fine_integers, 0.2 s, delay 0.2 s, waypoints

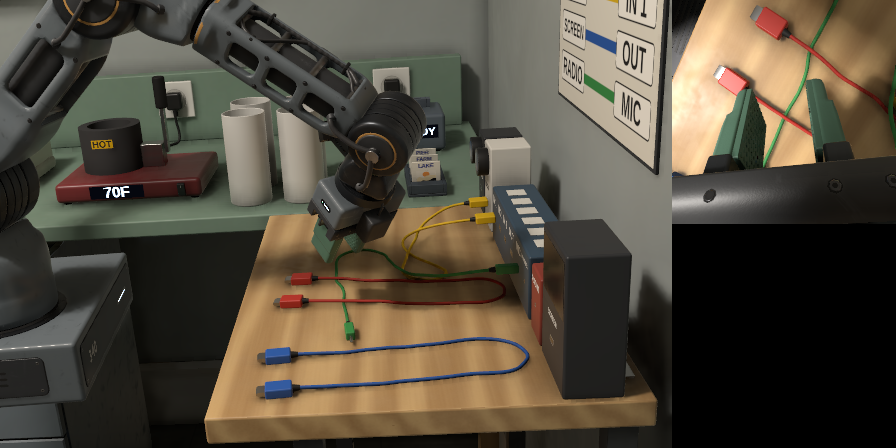R 500 -29 81, -31 49 -81, 83 56 2, 34. Camera 486 -998 442, 1 94 -33, 100 -4 -7
49961,-2908,8076,-11942,-22796,-4079,3358

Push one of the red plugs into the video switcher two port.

47551,-5033,6188,-6013,-24700,-1996,3357
